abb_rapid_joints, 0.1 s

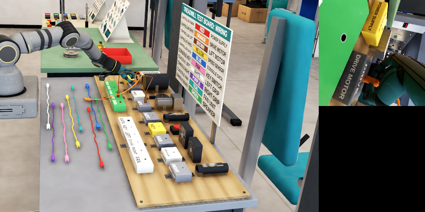R joints -21 75 32 62 55 -47 -128, 637 305 853, 61 -53 -59, 67 74 2, 5, tips 12 27 90, 15 52 93, 5 38 53. Torso joints 578. Base. Camera 219 -1596 1542, 26 89 -38, 97 -25 7
MoveAbsJ [-21.4,75.2,31.7,61.8,54.7,-47.3,-128.3], vmax, fine, tool0;
g_MoveTo 5.4;
Set_thumb [11.8,27.4,89.6];
Set_index [14.6,52.2,93.3];
Set_middle [5.4,38.4,52.6];
Set_torso [578.3];
Set_base [0.0,0.0,0.0];

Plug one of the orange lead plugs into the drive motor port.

MoveAbsJ [-21.1,70.2,33.0,66.5,57.3,-49.3,-129.7], vmax, fine, tool0;
g_MoveTo 14.1;
Set_thumb [12.3,21.3,90.7];
Set_index [13.6,58.9,91.4];
Set_middle [5.4,37.9,57.1];
Set_base [0.2,0.1,0.0];
